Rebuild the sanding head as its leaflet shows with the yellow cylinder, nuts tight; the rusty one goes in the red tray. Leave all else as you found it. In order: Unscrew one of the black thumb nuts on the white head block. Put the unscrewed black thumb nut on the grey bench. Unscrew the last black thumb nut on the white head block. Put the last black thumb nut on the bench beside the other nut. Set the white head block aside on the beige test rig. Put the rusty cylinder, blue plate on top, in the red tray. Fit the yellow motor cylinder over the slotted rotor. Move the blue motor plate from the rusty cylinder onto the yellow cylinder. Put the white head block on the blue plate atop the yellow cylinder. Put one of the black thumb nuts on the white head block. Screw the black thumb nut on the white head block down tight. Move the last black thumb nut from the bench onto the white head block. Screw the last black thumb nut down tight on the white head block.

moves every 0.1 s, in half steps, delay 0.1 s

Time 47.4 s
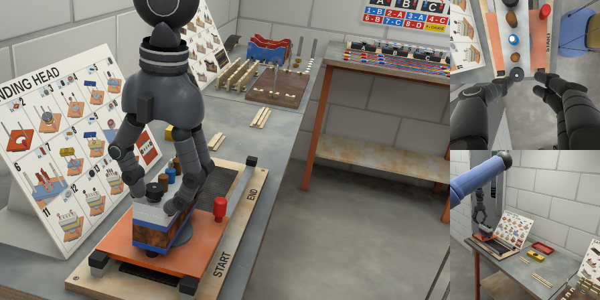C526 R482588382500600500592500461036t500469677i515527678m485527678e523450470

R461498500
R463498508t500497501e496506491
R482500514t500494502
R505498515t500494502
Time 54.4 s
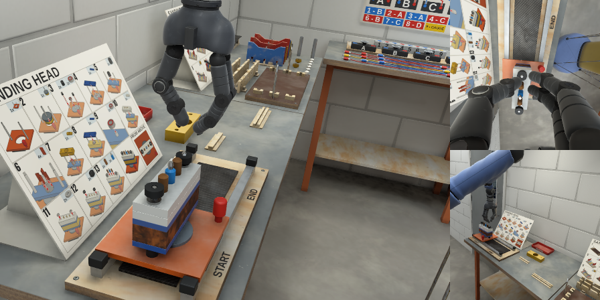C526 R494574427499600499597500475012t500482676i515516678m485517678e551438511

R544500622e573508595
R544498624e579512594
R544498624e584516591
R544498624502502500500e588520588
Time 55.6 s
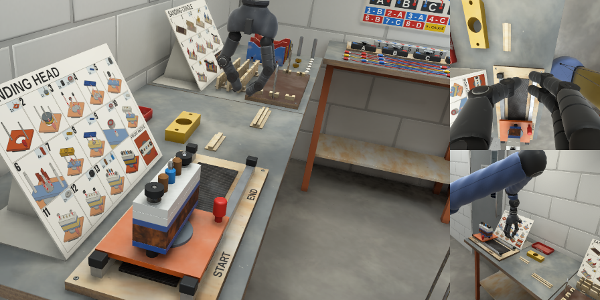C526 R518587499500600499596500473012t500482676i515516678m485516678e597456559

R504626509e454566514
R502626498e444568506
R502620498e448574507
R502596498e469588519
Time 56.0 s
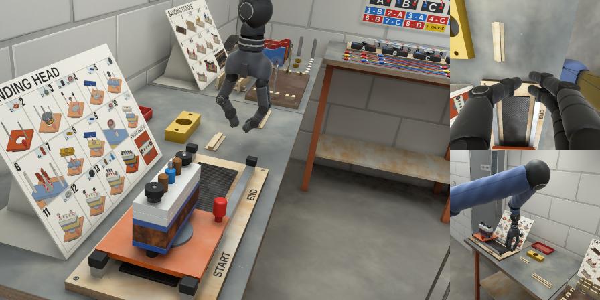C526 R519613501501600500596499473012t500482676i515516678m485516678e586469560

R502572498e490594529
R502544498e501578526
R502526498e504554518
R502510498
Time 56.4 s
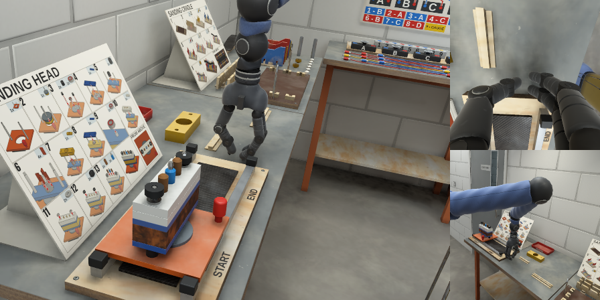C526 R519628502500600500596500473012t500482676i515516678m485516678e584484565

R501502496
hold
hold
R500484498t500496500i500504500m500504500e515514511
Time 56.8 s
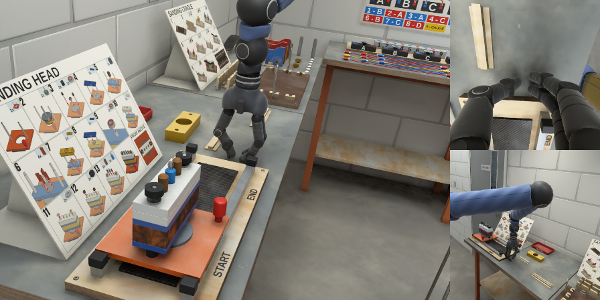C526 R519629501500600500596500473012t500482676i515516678m485516678e585485565

R500464498t500490500i500511500m500511500e524522515
R502432498i500510500m500510500e540526524
R504402497e540504516
R504382497e538470506
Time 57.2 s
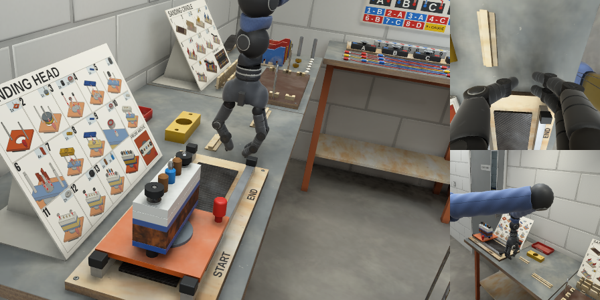C526 R519619501499600499596500472030t500473676i515525678m485526678e592487569

R501370496t500499500
R498366490502502498500
R494370483502504498500e513438485
R488388462502508498500e492426471
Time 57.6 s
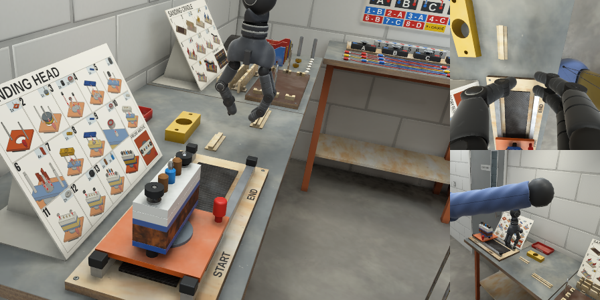C526 R519593500499600500596501472033t500472676i515527678m485527678e598476568

R482410443502512498500e472430463
R474436416502516498500e443442453
R466458397500520498500e423456447
R463480383500524498500e410468441
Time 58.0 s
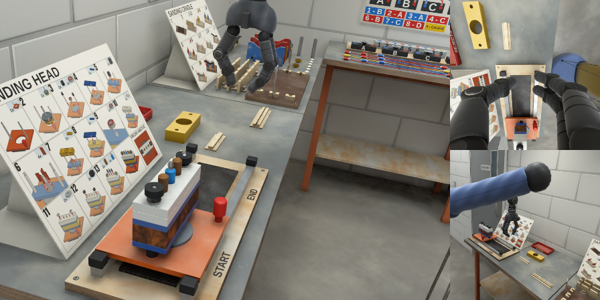C526 R514576487499600501593501462033t500472676i515527678m485527678e587462558

R462492379500526498500e405476436
R462498379498526500500e406482430
R462498379498524500500e409486429
R462498379498524500500e411490425
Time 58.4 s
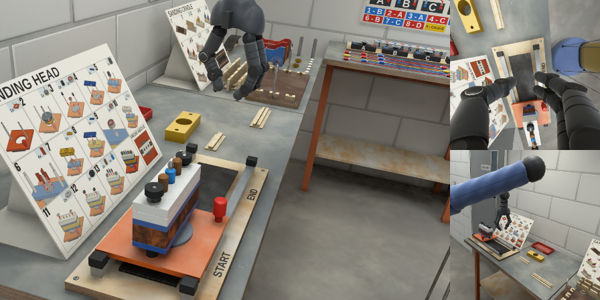C526 R506575463500600501584500446033t500472676i515527678m485527678e566456542

R462498377498526500500e412494421
R460498378498526502500e418498419
R460498380498526502500e421502416
R460498380498524500500e425504414
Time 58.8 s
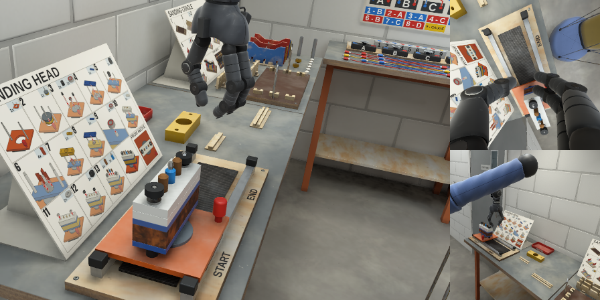C526 R497575437500600501573500431033t500472676i515527678m485527678e547454523

R463498381498524500500e430506410
R462498379498526500500e434508408
R462496379498526502500
R463498383500524502500
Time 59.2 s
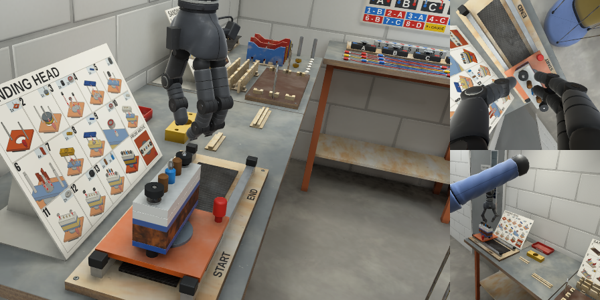C526 R489575412501600500559500419033t500472676i515527678m485527678e533455502

R465502391500522502500
R473514412498518500500e458520427
R481528437498514500500
R490544463498508502500
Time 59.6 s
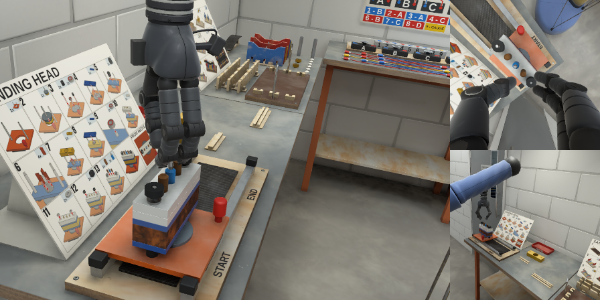C526 R482577392501600501546500411033t500472676i515527678m485527678e523458485

R496556482
R501546494
R502530498
R502514498
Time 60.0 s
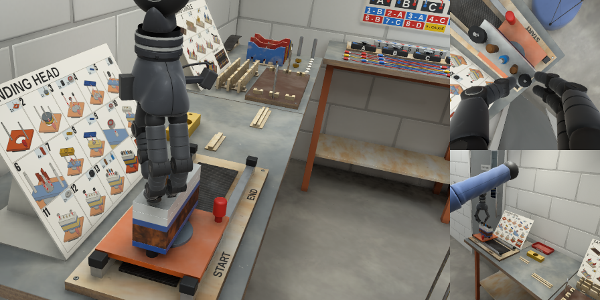C526 R480587389500600500544500410033t500472676i515527678m485527678e520465483

hold
hold
hold
hold
R502500498t500508500i500491500m500494500
